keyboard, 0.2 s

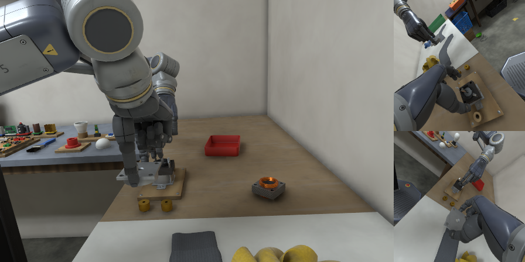R -100 157 379, 0 100 0, 3 0 100, 34, tips 17 13 125, 16 79 126, 6 45 63, -10 43 56, -22 42 51. L -113 215 651, 0 100 0, 3 0 100, 76, tips 15 -1 125, 24 -92 126, 6 -92 125, -10 -40 66, -22 -39 59. Base. Camera 326, -2 26 97, 100 6 0

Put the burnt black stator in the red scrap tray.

R> x15 L> f23 s1 x7 thumb 0 -1 0 index 0 1 0 middle 0 1 0
